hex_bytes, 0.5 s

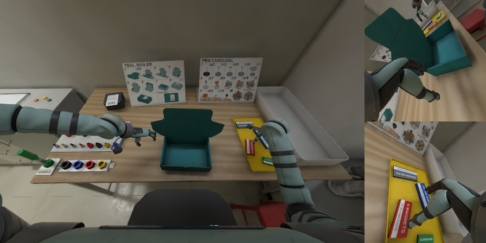R 409 563 346, -1 100 -1, 66 1 75, 81, tips 13 -9 104, 18 86 105, 3 88 105. L -172 524 290, 0 100 3, -89 1 -45, 60, tips 13 -3 105, 18 -75 105, 3 -76 106. Base. Head 0 49. Camera 664, 0 78 62, 100 0 0

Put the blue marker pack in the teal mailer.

73B9B285E7FD808C6C014800800800800800800800800800800800800800800800413800800800800800800800800800800800800800800
